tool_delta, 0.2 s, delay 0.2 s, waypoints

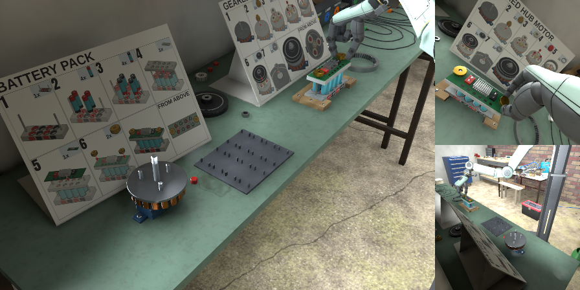R 361 541 1176, 0 100 1, -77 0 64, 9, tips 15 37 149, 23 77 150, 8 54 84, -14 50 75. Base. Camera 642, -1 60 80, 100 1 0

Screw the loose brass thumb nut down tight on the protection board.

R501500499500500500507t503495500i499506500m500500499r500500500 B500500500
